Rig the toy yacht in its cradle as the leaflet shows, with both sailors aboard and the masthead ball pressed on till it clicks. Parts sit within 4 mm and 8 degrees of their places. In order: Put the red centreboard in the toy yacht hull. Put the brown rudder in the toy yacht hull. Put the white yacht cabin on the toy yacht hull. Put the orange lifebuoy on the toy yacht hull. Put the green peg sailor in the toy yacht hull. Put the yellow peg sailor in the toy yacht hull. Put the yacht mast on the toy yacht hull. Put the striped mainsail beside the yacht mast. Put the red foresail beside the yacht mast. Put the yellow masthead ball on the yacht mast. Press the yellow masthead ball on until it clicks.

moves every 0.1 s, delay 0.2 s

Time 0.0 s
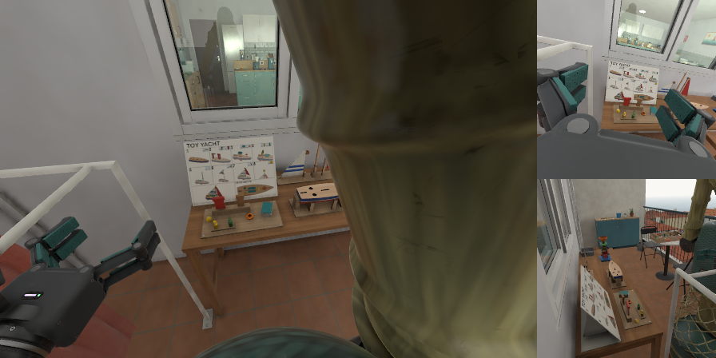C537 R435563299499507600600509500112e497460276

hold
R501500501498500501500
R502501503496500502495
R504502506492499504500
R506503509488498506495
R507503511485498508500
R508503511484499509496e535501546
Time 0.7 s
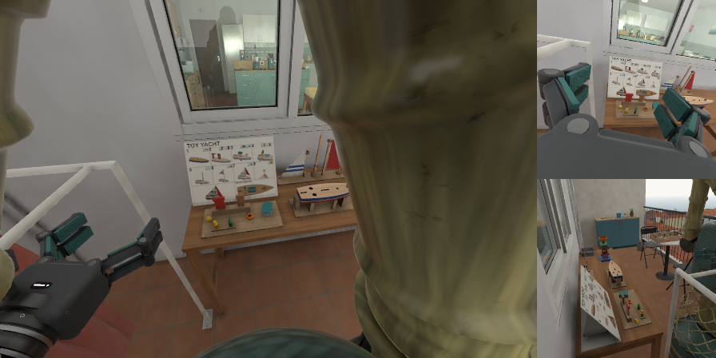C537 R437564301497518598599515500103e504459285

R507503511483499508500
R507503512483498508495
R508503511484498509500
R508503510484498509496
R506503511483498508500e543516546
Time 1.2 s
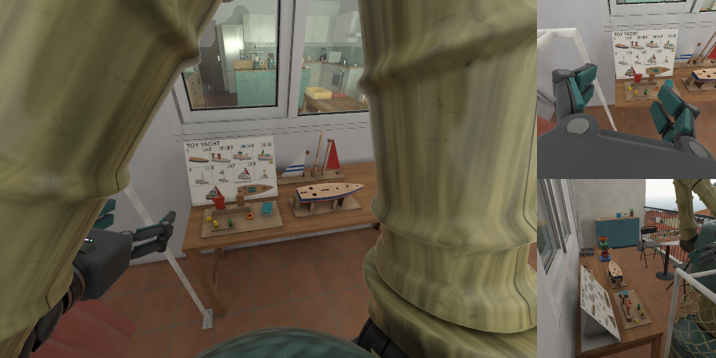C537 R441565307489546588595531496094e525461308

R506503512483498508495e544520547
R507503512483498509500e545522543
R508503510484498509496e545525540
R507502509484498509500
R507503511483498508495
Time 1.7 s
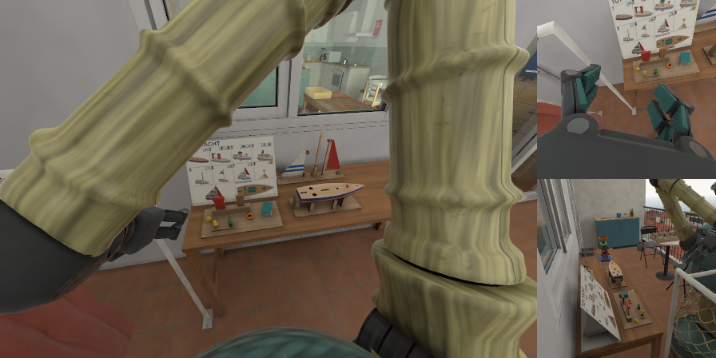C537 R445567313476568569589544488083e549472332

R507503511483498508500
R507503511483499509496
R507502510484499509500e544538530
R507502510484498508496
R507503510483498508500
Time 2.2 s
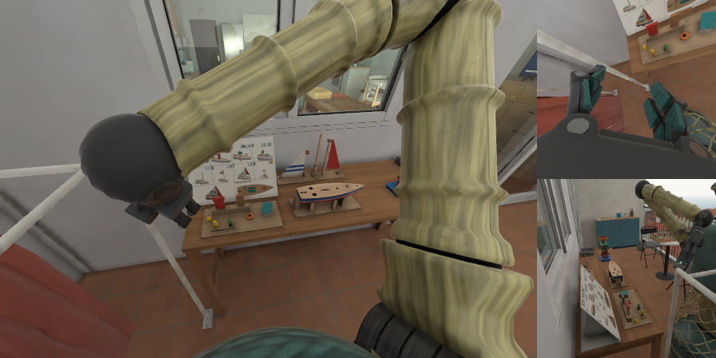C537 R449568319462581545581552475074e573490349

R507502510483498509496
R506502510484498509500
R506502511484498509495
R506502511483498509500e537545511
R507502510483498509496e535545509
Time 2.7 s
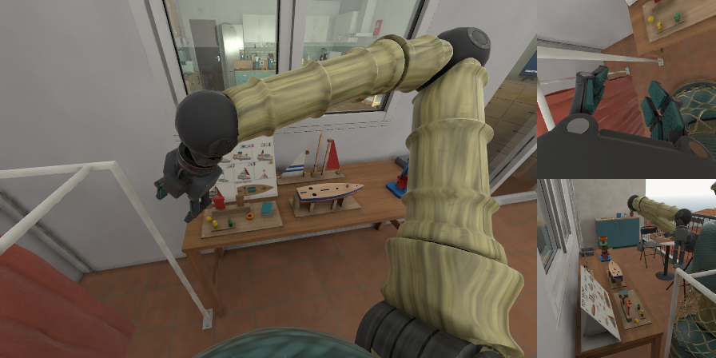C537 R453570326445583515573555459061e595512358

R507502510484498508500e532543507
R507501510484498508496
R506501510483498509500
R507501510483498509496
R507502510483498509500
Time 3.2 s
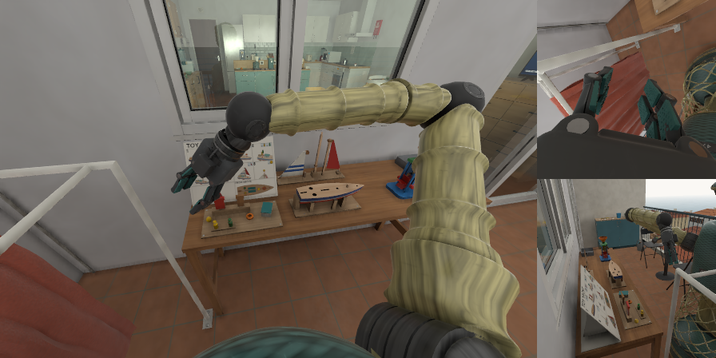C537 R456570331434574491566552446054e613535361

R507502510484498509496
R506501510484498508500
R506501509484498508500
R505501508487499507500
R504500506491499505500
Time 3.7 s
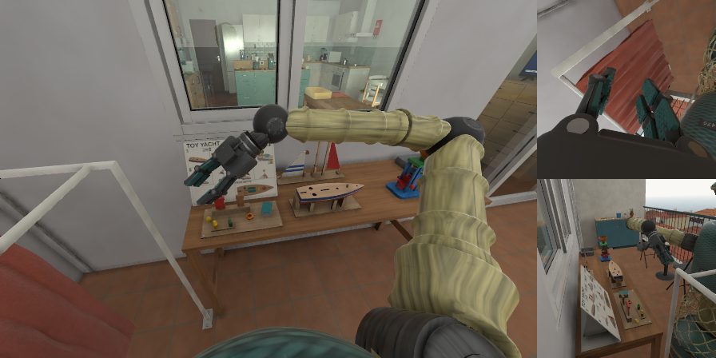C537 R460571336424556468560543433046e624553359

R501500503495499503500
hold
R499500499500500500497
R500500499
hold
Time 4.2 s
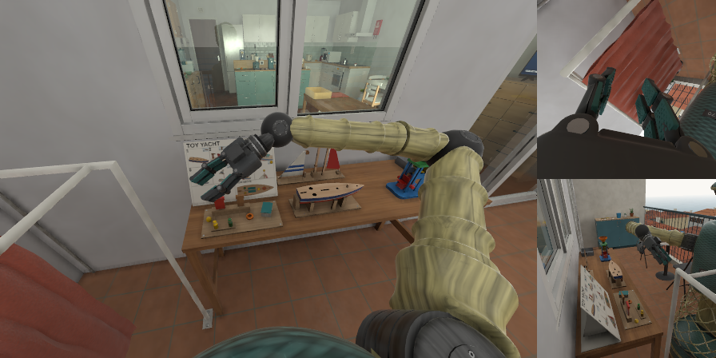C537 R461571338421549463559541430044e627558358

hold
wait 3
R499500498
hold
hold
hold
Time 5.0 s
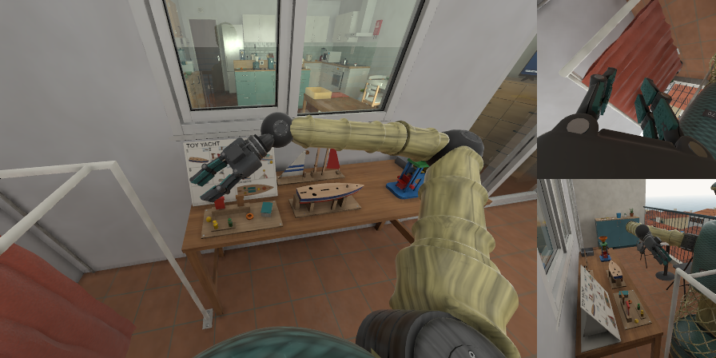C537 R461571338421549463559541430043e627558358

R499499500499500500500
R498498499497501500500
R497496497493503500500
R495494494487505501500
R493491494482507501500
R491489495477508500500
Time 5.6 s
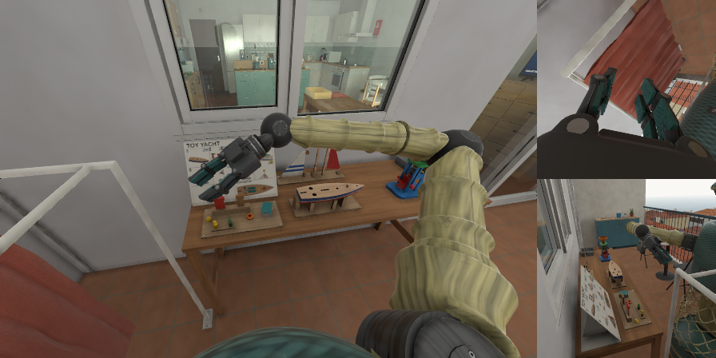C537 R460570337419544461555533423043e627558358

R489487496473509500500
R488486498468511500500
R488485502464513499500
R487485507461515498500
R487487512458516497500
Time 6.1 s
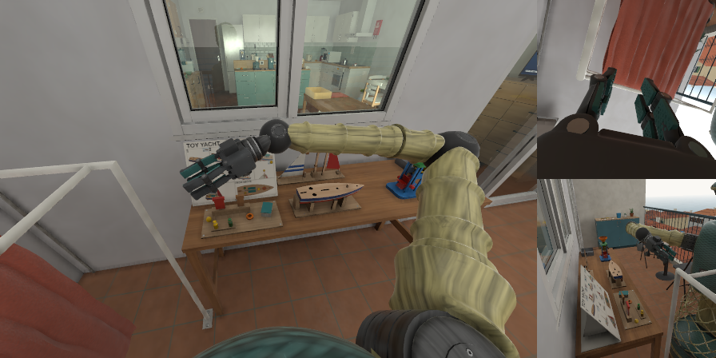C537 R454563336412523459538485409043e626560359

R487491518455516497500
R488496523453517496500
R489502528452517495500
R491508530452518494500
R493515532452519494500
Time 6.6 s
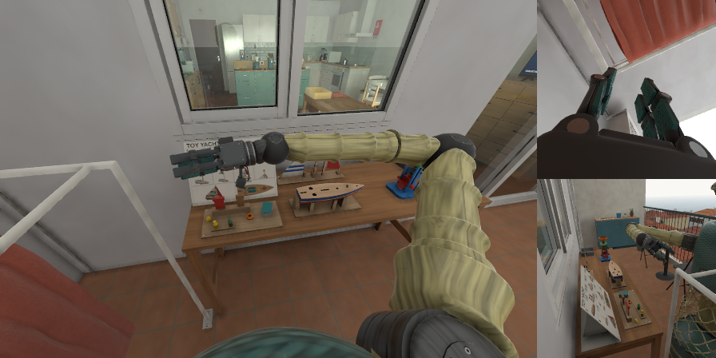C537 R448559345403503476512422439043e625561360

R496522532453519493500
R499529530455518493500
R501532527458518493500e499506502
R504535523462518493500e498506502
R506536519465517493500
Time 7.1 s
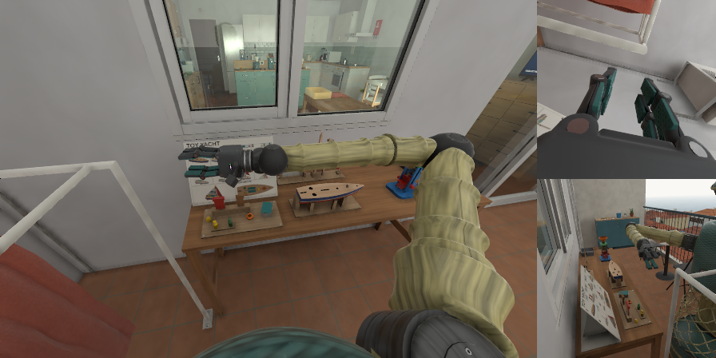C537 R447572364401509510494404529043e625563361

R507534515469516493500
R507532511474514494500
R507527508478512495500
R507522505483509495500
R505515502488506496500
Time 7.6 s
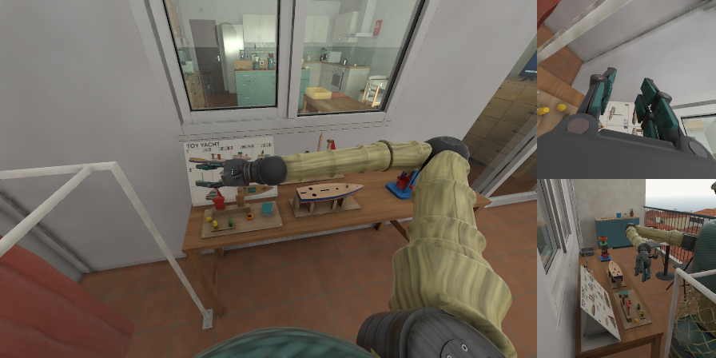C537 R451591371408530526501435576043e624565361

R503509501493504498500
R501504500
hold
R499499500500500499500
hold
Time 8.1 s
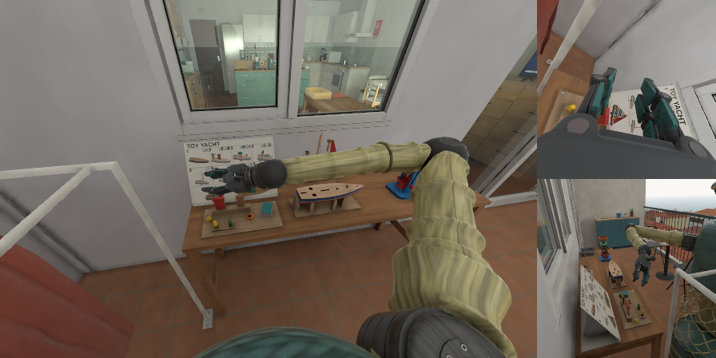C537 R452595372411536528504444583043e624565361

R499500500
R499503502499500499500
R497507506497500497500
R495511509495500493500
R495514510492500490500
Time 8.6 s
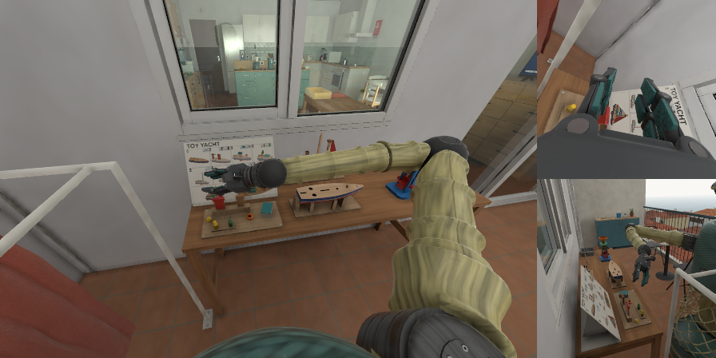C537 R452596373412538528503446584043e623563362

R495515511490499488500
R495515512489499487500
R495515512489500486500
R495515512489500486500
R495515512489500486500e475485509
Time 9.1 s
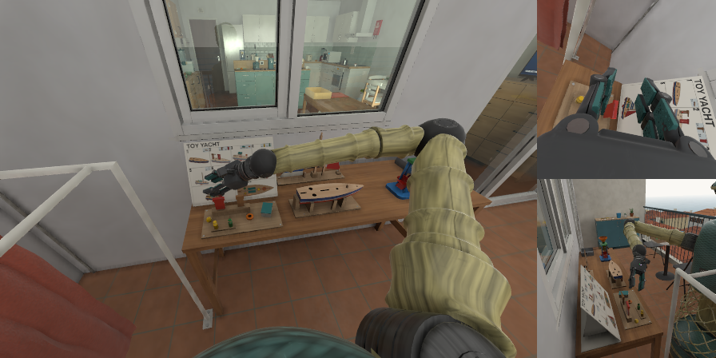C537 R450605380423561517492463593043e613548365

R495516513489500486500
R495516513488500486500
R495515512488500487500
R495514510490499488500
R496512509492499489500
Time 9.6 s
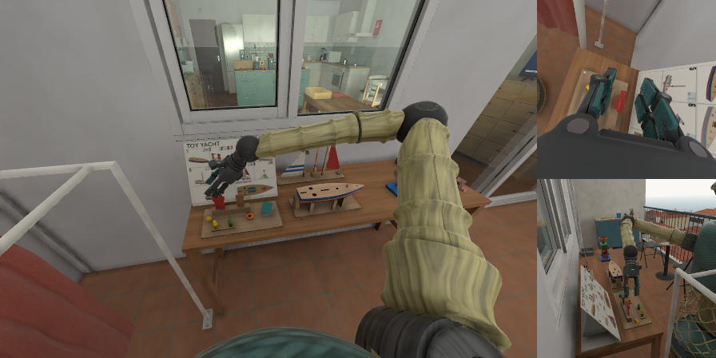C537 R447612386439579503485485598043e599543371

R497510508494500492500
R497508507496500495500
R498505504498500497500
hold
hold
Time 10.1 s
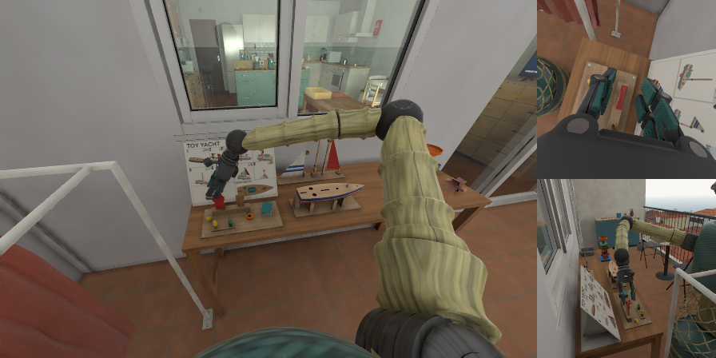C537 R446618390451587492483500599043e590543374

hold
hold
hold
R500500501
R500500502
R500500501
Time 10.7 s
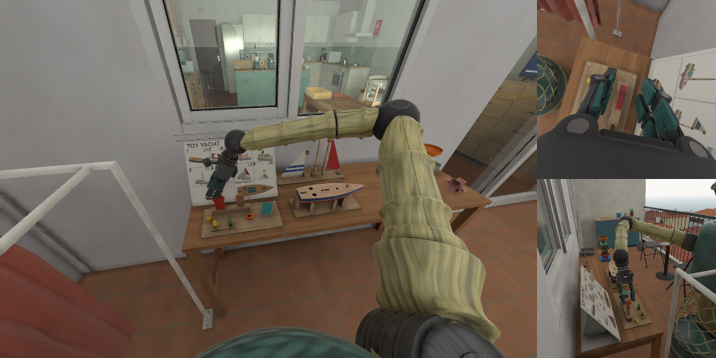C537 R446618391451587492483500599043e590543374

hold
hold
R500507499500500500484
R501515500500500500480
R501517500
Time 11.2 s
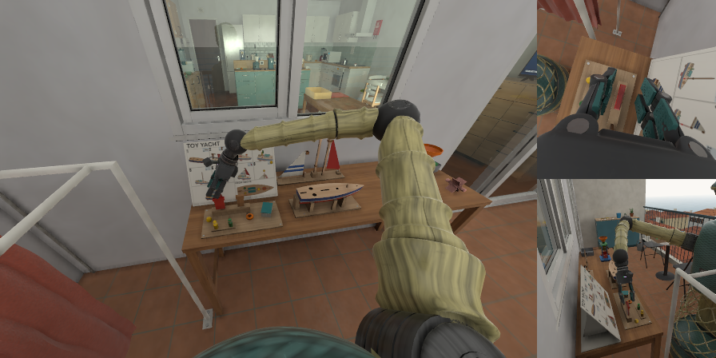C537 R446620391451587492483500599038e590544375

R501513500
R500507499
hold
hold
R500499500500500500477
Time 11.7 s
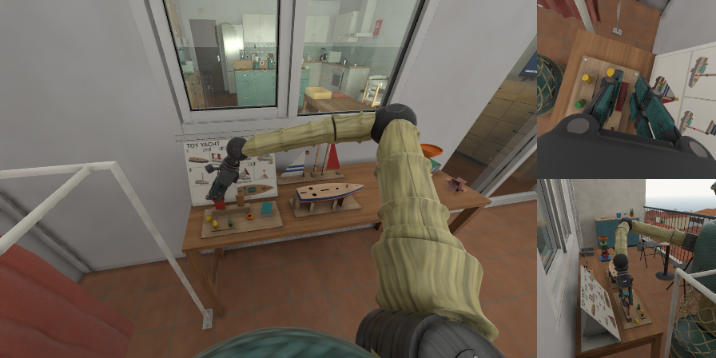C537 R446626391451587492483500599023e590546375

hold
hold
hold
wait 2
R499491500
R500481500
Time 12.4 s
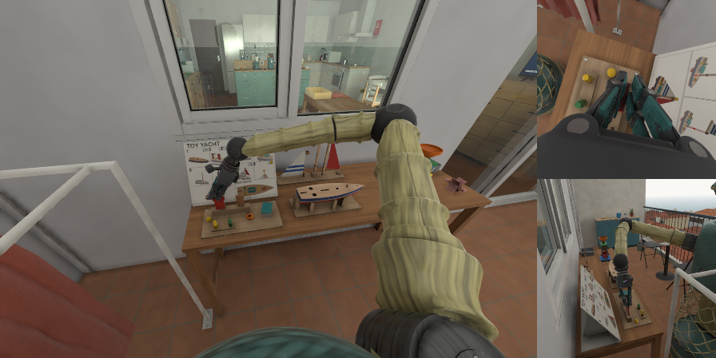C537 R446625391451587491483500599011e590546375

R501470499
R502464499
R511460501
R521457503
R533461504500500500500
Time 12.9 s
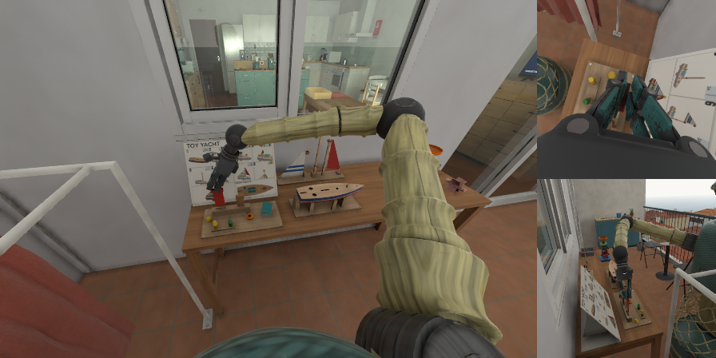C537 R450607391451587492483500599011e594540372

R542469505
R547476506
R549482506
R550486505
R551489506500500499500
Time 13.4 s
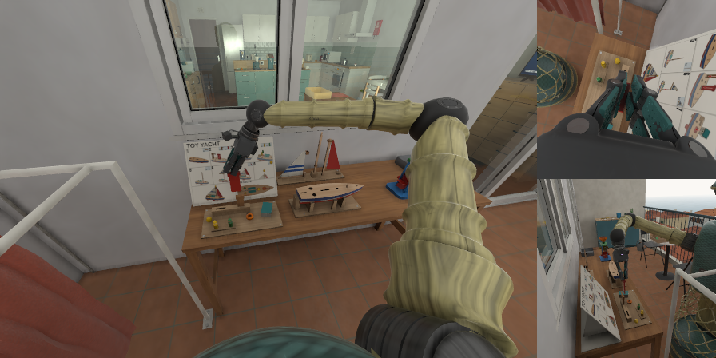C537 R474592394451587492484500599011e615541362

R552492506
R553494506
R553495506
R553497507
R553499507
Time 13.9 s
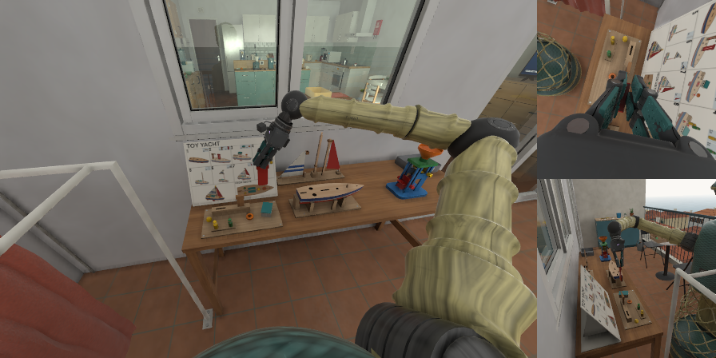C537 R503588397451587492484500599011e636550348

R553500506500500499500
R553501506
R553503507
R553505507
R553506507
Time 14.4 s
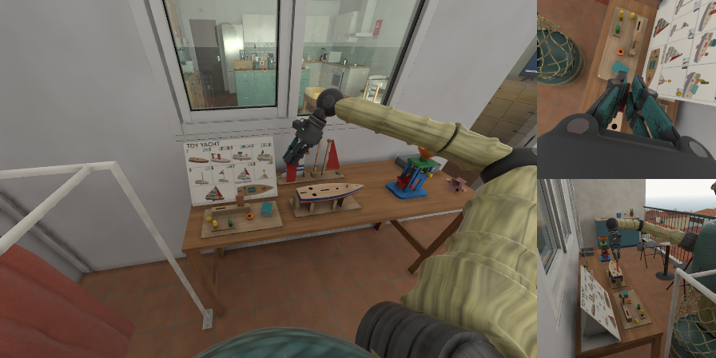C537 R532588401451587492484500599011e652562333

R552508506
R551510506
R546514506
R539517505500501499500
R526518503
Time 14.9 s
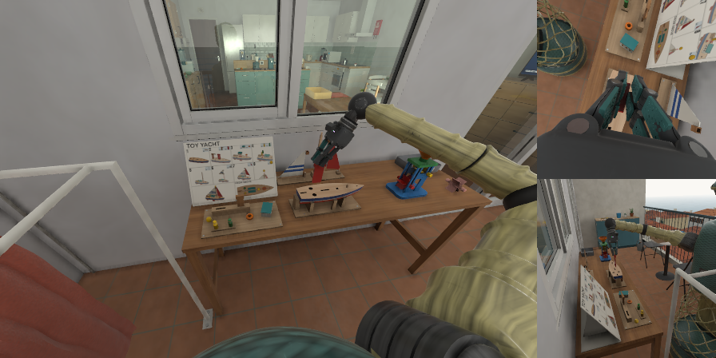C537 R559594404451587492484500599011e662575320

R513516502
R503509500
hold
hold
hold
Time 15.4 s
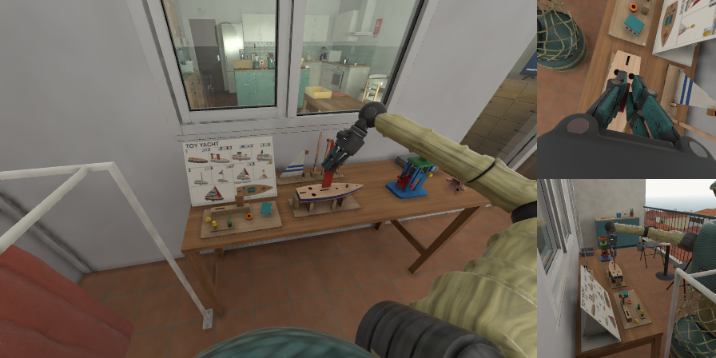C537 R564599404451587492484500599011e662579315

hold
hold
R498499499
R497499499
R498500499
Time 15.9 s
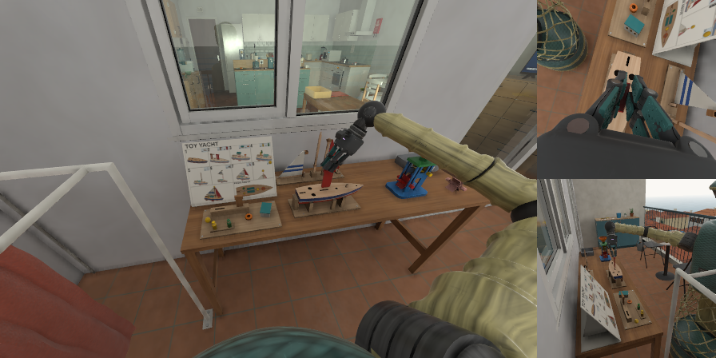C537 R563599404451587492484500599011e662579316

hold
hold
hold
hold
R501503501
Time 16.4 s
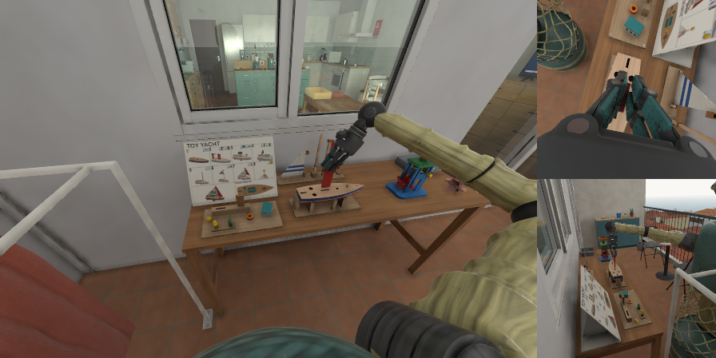C537 R564599405451587492484500599011e664579316

R499504500500499500500
R498504500
R498504500
R498504499499500499500
R498504499
